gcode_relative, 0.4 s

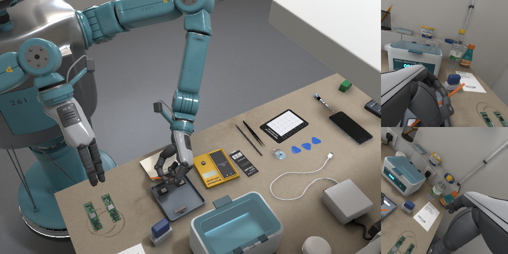R 565 51 254, 0 0 -100, 100 0 0, 96, tips 15 -12 123, 21 106 124, 4 106 125. L 574 206 71, 13 -80 -59, -99 -17 0, 0, tips 18 -38 106, 19 -53 108, 6 -45 63. Camera 1069 -4 846, -59 35 -73, 50 86 1

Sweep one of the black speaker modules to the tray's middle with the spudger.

T2 G91 G1 X13.0 Y-9.8 Z0.2
